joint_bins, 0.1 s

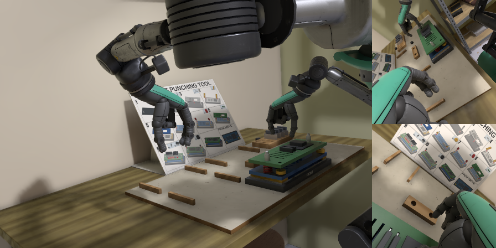R joints 6 20 -20 132 2 -90 28, 422 -146 927, 5 0 -100, 100 -1 5, 33, tips 15 14 124, 15 80 126, 6 44 74, -10 40 66, -22 40 58. L joints 78 80 -78 101 122 -76 -75, 407 313 1001, 0 0 -100, 0 100 0, 48, tips 15 -15 124, 23 -78 125, 7 -78 126, -10 -40 66, -21 -39 59. Torso joints 307. Base. Camera -152 800 1178, 71 -67 -18, -70 -71 -9

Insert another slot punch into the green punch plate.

133 131 137 117 138 134 122 86 128 128 128 128 128 128 128 128 128 128 128 128 128 128 128 128 128 128 128 128 128 128 128 128 128 128 128 128 128 128 128 128 128 128 128 128 128 128 128 128 128 128
